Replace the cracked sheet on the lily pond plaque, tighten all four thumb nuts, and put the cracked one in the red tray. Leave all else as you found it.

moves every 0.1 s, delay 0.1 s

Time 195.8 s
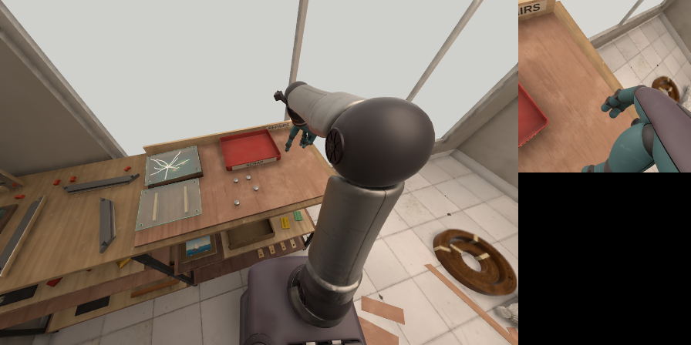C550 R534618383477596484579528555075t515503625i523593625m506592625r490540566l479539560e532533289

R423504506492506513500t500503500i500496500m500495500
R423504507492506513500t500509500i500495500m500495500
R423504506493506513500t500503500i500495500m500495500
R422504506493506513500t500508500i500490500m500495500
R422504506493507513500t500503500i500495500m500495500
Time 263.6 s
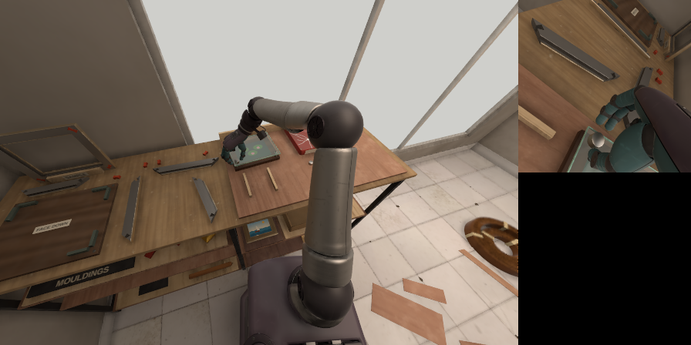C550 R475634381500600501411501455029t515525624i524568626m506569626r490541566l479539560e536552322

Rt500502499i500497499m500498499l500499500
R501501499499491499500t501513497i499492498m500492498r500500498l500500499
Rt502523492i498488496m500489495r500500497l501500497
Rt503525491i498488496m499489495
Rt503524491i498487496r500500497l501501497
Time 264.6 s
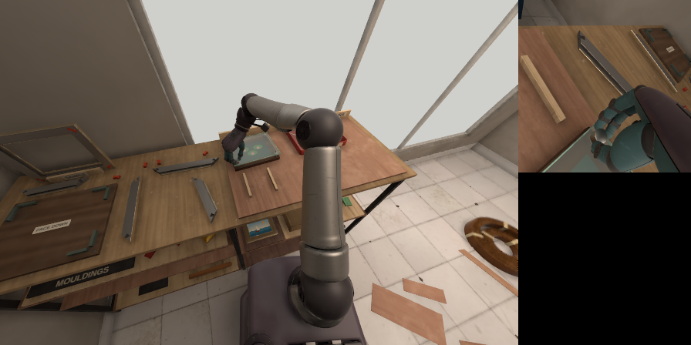C550 R476636381501600500427500432011t515533623i523560625m505558623r490540560l479539554e533559328

R500500498500564500500r500501498l500501498e510458454
R501500499500573501500
R501500499501577501500
R502500499501578500500r499501499l500501499
R502500499501574500500
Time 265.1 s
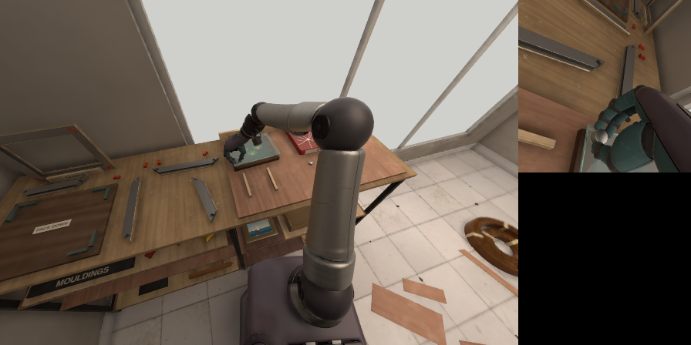C550 R475636381501600499400501501011t515533623i523560625m505558623r490541557l479540552e536545313

R502500499501566500500
R502500499501558501500r500501499
R502500499501552501500
R501500499501548501500
R501499499501546501500e452499467
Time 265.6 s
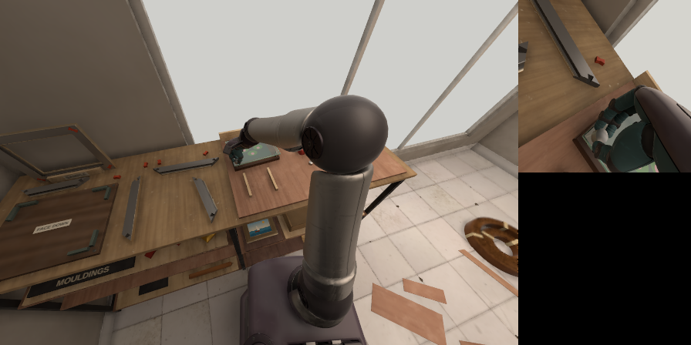C550 R476636381501600499435502576011t514534623i523560625m505558623r490542556l478541551e526536295

R501499499501545500500e451503470
R501500499501546500500
R501500500501549500500
R502499500502551499500
R502499500502558499500e432530478
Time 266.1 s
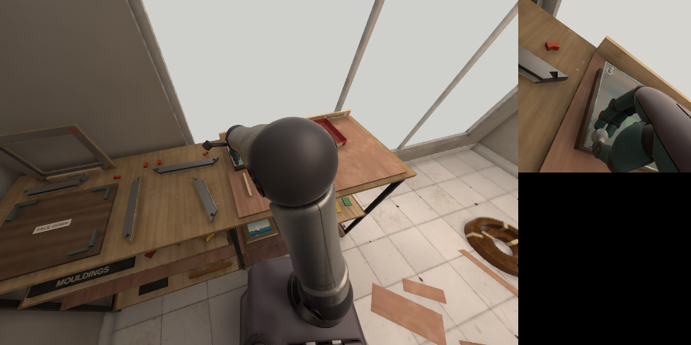C550 R476636381500600498489502599011t514534623i523560625m505559623r490542556l478541551e507537284

R502499500502566499500
R502499500502573499500t503523491i498487495
R502499499501576499500
R501499499501567499500
R501499499501552499500t503520493i499489496m500493498
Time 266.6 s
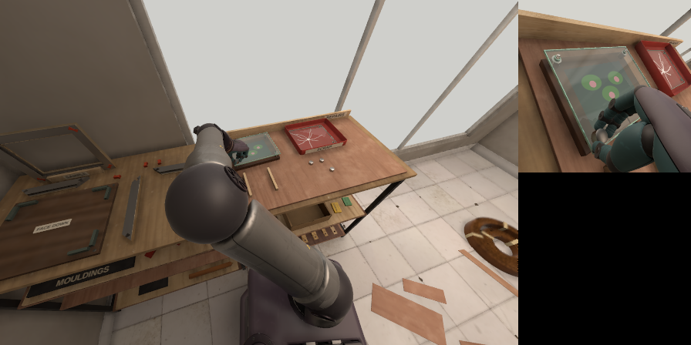C550 R476636381499600499566501575011t514533623i523560625m505559623r490542556l478541551e482550279

R502499499501534499500t501509497i499495498m500497499
Rt500499500i500501500m500501500
R502498499500503500500t501497500i499503500m500503500
R502496499500489500500t501496500i500505500m500505500
R501496499500470500500t501492500i500509500m500510500r500500503l500500502
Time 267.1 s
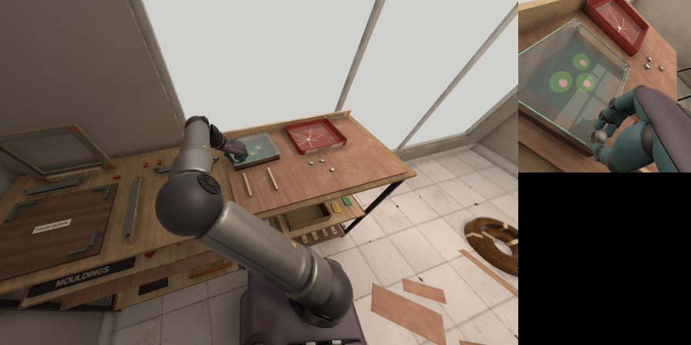C550 R476636381500600500593500537015t513531624i523561625m505560624r490542556l478541551e474560285

R501496499500453500500t501492500m501508501r500499504l500499503
R501497499500441500500t501495500m501506501r500497504l501498506
R501498498500435500500t500498500r500498505
R500499498500433500500t500500501m500501501r500499505l500500503
R500500498500432501500r500500504l500500502
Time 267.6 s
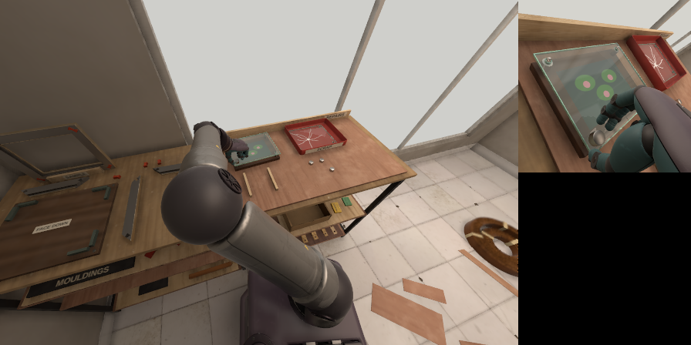C550 R476635381500600499558501581033t515523623i523570625m506570625r490540561l479539556e485548278

R500499498501437501500l500500502
R501497498502444501500r500500502
R501496499502451501500
R501496499502455501500e553490524
R501496500501457501500e548495525
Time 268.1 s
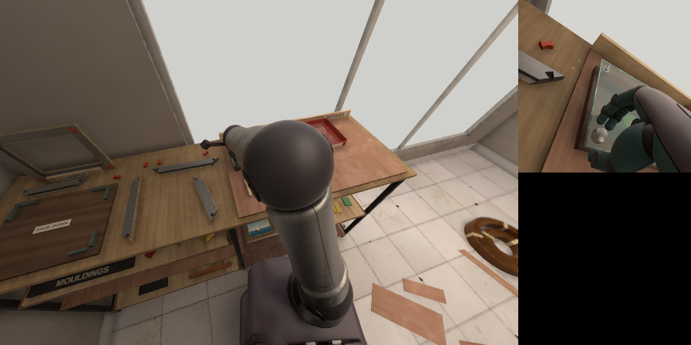C550 R476635380501600498482502598033t515523624i523570625m506570625r490540566l478539559e510536284

R501496500501458501500
R501497501500456501500
R502497501500449502500
R501497501500442502500
R501497501500436503500
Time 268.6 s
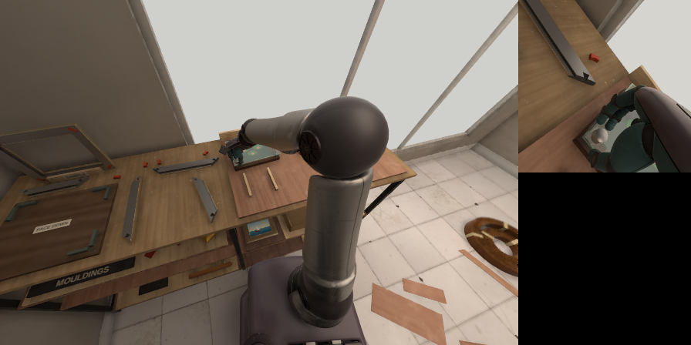C550 R476635380502600499431502573033t515523624i523570625m506570625r490540566l478539559e528536295

R501498500500437503500t500509500i501493501m500491500
R502500500500446503500t500511500i501490501m500489500e518526544
R503502500500459502500t500503499i500499500m500498499
Rt501511497i499495498m500495498r500501498l501500499
Rt502520494i498491497m500490496r500500497l501500497
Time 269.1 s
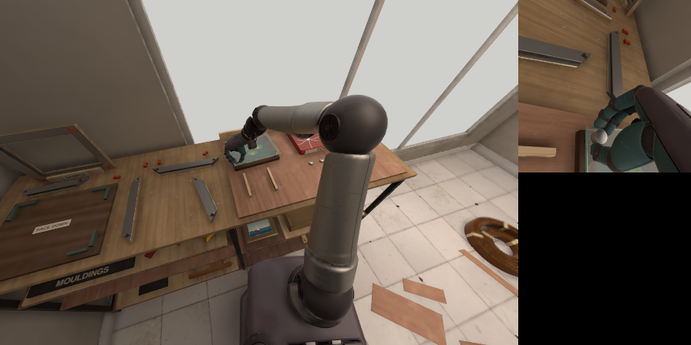C550 R476635381501600500400501506017t515531624i524563626m506562625r490540566l478539559e538544311

R501500499499495500500t503527491i498486496m500486495r500500497
Rt502525490r500500497
Rm499487495r500500497l500500498
R501500499500500500500r500500497l500500498
R501500499500503500500t502525489i498488496m499487494r500500497l500501498
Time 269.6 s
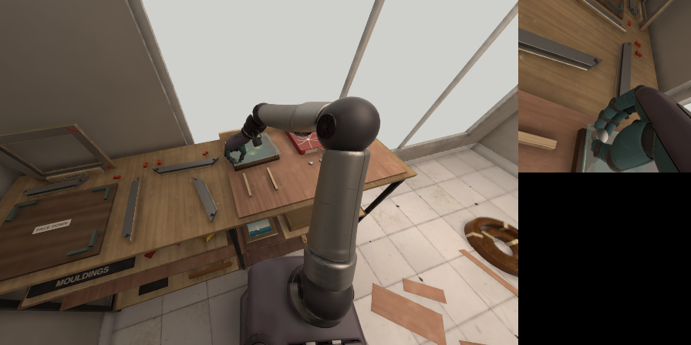C550 R476635381500600500400500495011t516535624i523561625m507561625r490540562l479540556e538546314

R501500499500510500500
R500500499500522500500r500501497l500501498
R500500498500540500500
R500500498500555500500
R500500498501561500500r500501498l500501498
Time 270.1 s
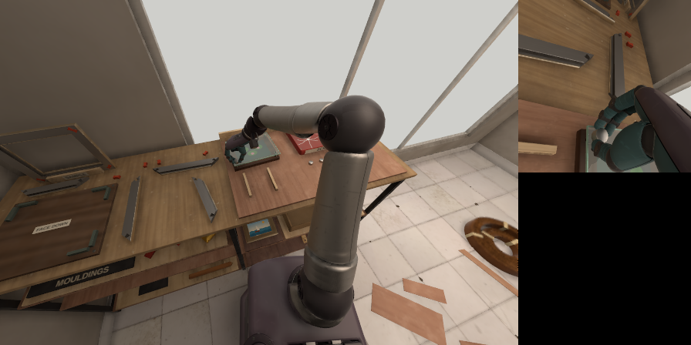C550 R476636381500600499401500513011t516535624i523561625m506560625r490541558l479541553e538543310

R501501498501561500500
R501501499501557500500
R501500499501552500500r499502499
R500500499501547500500
R500500499501544500500e453500470
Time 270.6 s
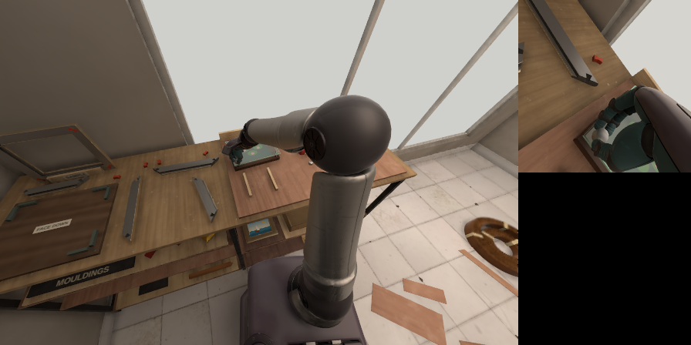C550 R476636381501600499438501578011t516535623i523561625m506561625r490542556l478542551e526536294

R500500499501544500500e453503473
R501500499501545500500
R501500500501546500500
R501500500501552499500
R501500500501561499500t501524490
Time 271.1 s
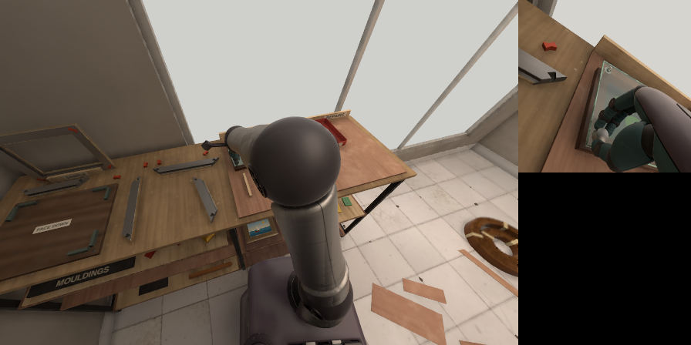C550 R476636380499600499491501600011t516535623i523561625m506561625r490543556l478542551e508537284

R501499500501560498500
R501499500501551498500
R501499499501535499500
R502499499501520499500
hold
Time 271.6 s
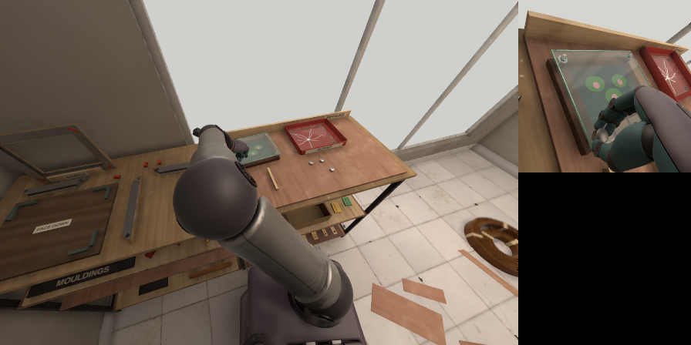C550 R476636381500600499556501583011t515535623i523560625m506561625r490543556l478542551e487547279

hold
R501500499t500517494i499494498m500490496
R501500499500501500500
hold
Rm499490496
R500500499500505500500
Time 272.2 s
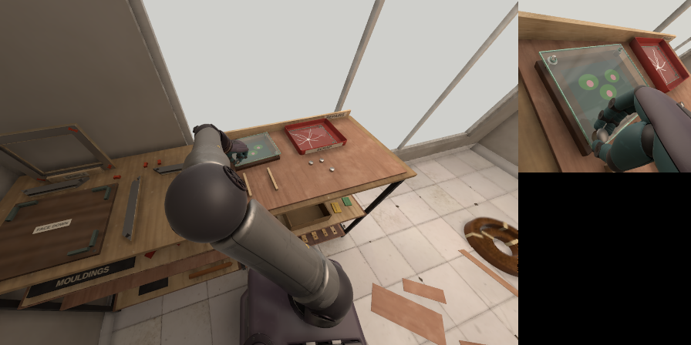C550 R476636381500600500563500578011t515534624i524561625m507561625r490543556l478542551e484549279

R500500499500512500500t501520492i499493497m499489495
R500500499500518500500t502522491i498491497m500487494
R501500499500522500500t503525489i498490496m500486493
R501499499500519500500t504524490
R501500499500513500500m499485493
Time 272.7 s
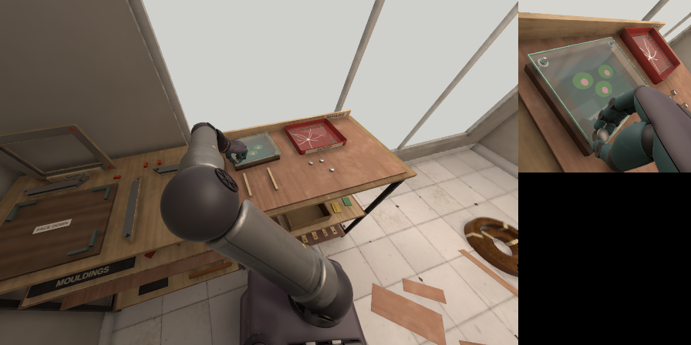C550 R476636381500600500574500568011t514535623i524560625m507562625r490543556l478542551e481552280

hold
Rt503516494i499495498m499489495
Rt503518493i499494498m499488495
Rt503519493i499493498
Rt504523491i498491497m499486493
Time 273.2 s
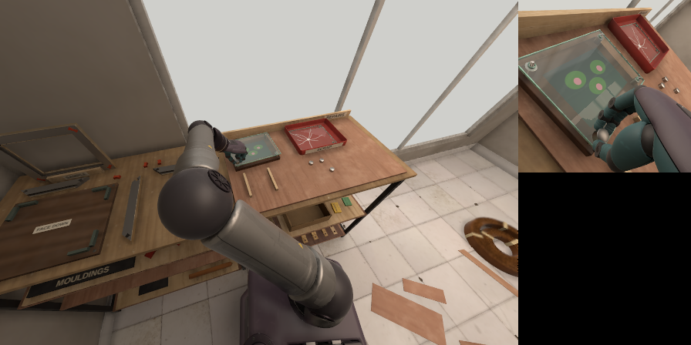C550 R476636381500600500581500559011t514535623i524560624m506562625r490543556l478542551e479554282

R501499499500505500500t504524490i498490497m499485493
R501499499500512500500
R501499500500518500500
R501499500500522500500
R501499500500519500500
